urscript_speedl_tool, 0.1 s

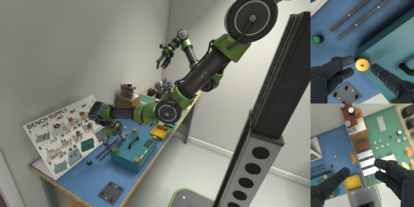R 67 314 1171, -32 93 20, 65 6 76, 42, tips 0 -30 145, 12 29 147, -12 29 146. L -164 645 709, -1 100 -1, 93 2 37, 28, tips 0 23 145, 12 -22 147, -12 -22 146. Base. Camera 1556, 4 46 89, 100 -9 0

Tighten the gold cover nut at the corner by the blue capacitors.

speedl(in_tool([0.000, 0.000, 0.000, 0.00, 0.00, 0.00]), a=5) # right
rq_move(171) # right
set_thumb([0.000, 0.000, 0.000]) # right
set_index([0.000, 0.000, 0.000]) # right
set_middle([0.000, 0.000, 0.000]) # right
speedl(in_tool([0.000, 0.000, 0.000, -0.02, -0.04, -2.14]), a=5) # left
rq_move(200) # left
set_thumb([0.000, 0.000, 0.000]) # left
set_index([0.000, 0.000, 0.000]) # left
set_middle([0.000, 0.000, 0.000]) # left
set_base([0.000, 0.000, 0.00])
